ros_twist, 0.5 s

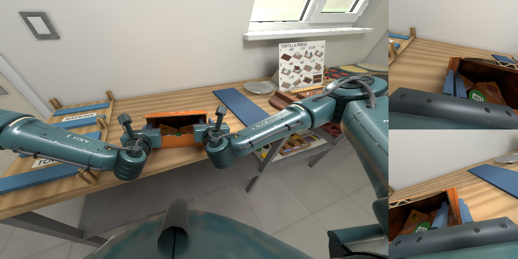R 501 -95 100, 96 0 -29, -1 -100 0, 26. L 497 119 97, 96 0 -28, 0 -100 2, 2. Base. Camera 112 -9 417, 74 -8 -67, -11 -99 0

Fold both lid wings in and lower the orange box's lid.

right_twist: {linear: {x: -0.068, y: -0.033, z: 0.028}, angular: {x: -0.17, y: 0.18, z: 0.21}}
right_gripper: {position: 0.026}
left_twist: {linear: {x: 0.000, y: 0.000, z: 0.000}, angular: {x: 0.00, y: 0.00, z: 0.00}}
left_gripper: {position: 0.004}
cmd_vel: {linear: {x: 0.000, y: 0.000}, angular: {z: 0.000}}
